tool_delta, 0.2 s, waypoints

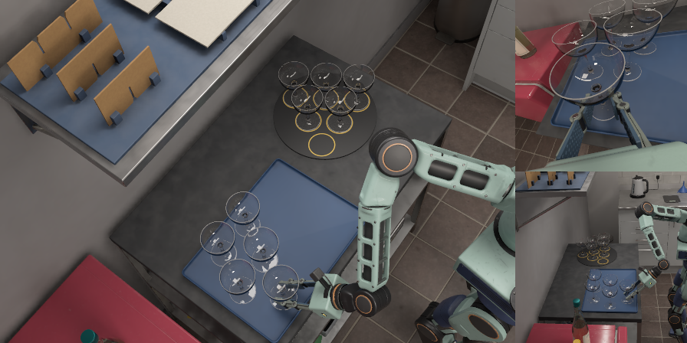R -71 1580 492, -74 62 26, 33 0 94, 34. Camera 1623, -8 88 48, 100 9 0

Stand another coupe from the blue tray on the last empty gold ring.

R502500505500500500487
